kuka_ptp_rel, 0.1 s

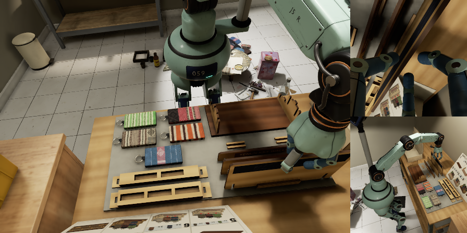R joints -10 48 52 -1 73 11, 638 118 159, 0 1 -100, 100 0 0, 33, tips 0 -25 146, 21 12 147, -21 12 147. Torso joints 285. Base. Camera 845 -143 612, -65 -1 -76, 9 99 -8

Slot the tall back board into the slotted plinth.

PTP_REL {A1 -0.08, A2 0.49, A3 0.84, A4 -0.02, A5 -1.32, A6 0.11}
GRIP(24.1)
SET_thumb({thumb_x 0.0, thumb_y 1.0, thumb_z 0.0})
SET_index({index_x -1.2, index_y -0.7, index_z 0.0})
